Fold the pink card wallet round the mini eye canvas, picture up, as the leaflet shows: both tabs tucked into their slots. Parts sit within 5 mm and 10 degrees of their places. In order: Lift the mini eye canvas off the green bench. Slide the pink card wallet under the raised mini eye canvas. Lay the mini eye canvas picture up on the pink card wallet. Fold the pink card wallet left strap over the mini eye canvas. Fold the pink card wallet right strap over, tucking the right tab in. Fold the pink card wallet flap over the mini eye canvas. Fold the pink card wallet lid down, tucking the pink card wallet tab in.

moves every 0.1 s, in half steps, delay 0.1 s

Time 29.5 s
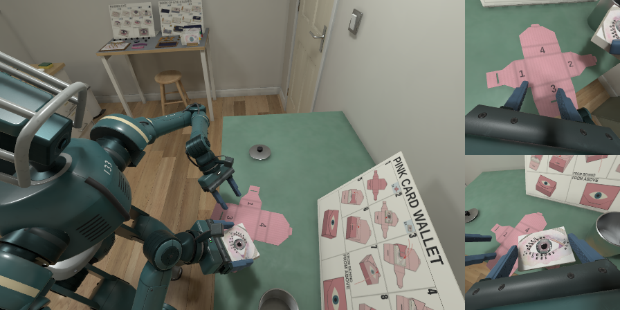C544 R499646316571565529538500407099e437654243 L493661357542579456429499429056e451634452

R509508537500524500500 L524494523490534492500
R508508535500526500500e532488546 L523496521490534492500
R507508536500526500500e534474538 L523498521490534495500
R508510535500524500500e534468538 L525500520490536495500
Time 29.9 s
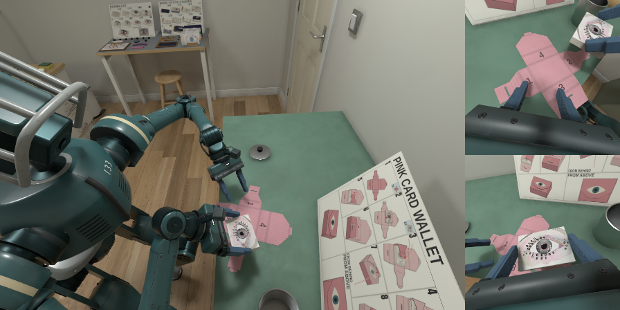C544 R501648323575565515520500402099e444652253 L498660362533573440414497449056e443629459

R508510535500524500500e533468540 L522500519490536495500
R508510535500524500500e531466544 L522502519490536495500
R507508536500524500500e529464548 L521502517490534495500
R507510536500524500500e526464548 L520504516489534498500
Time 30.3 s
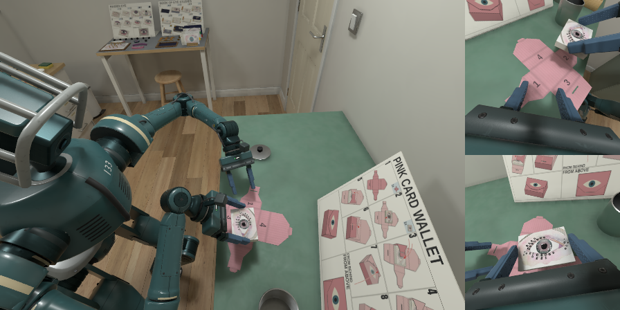C544 R503650332576564499499500400099e451644262 L503660366516566427403497476056e441630460

R507512536500524500500e524466551 L518504517489536498500
R507514536500524500500e520468554 L519506519489536498500
R507516536500524500500e515472557 L519506519489534498500
R506524534500522500500e511474555 L518506517489534498500
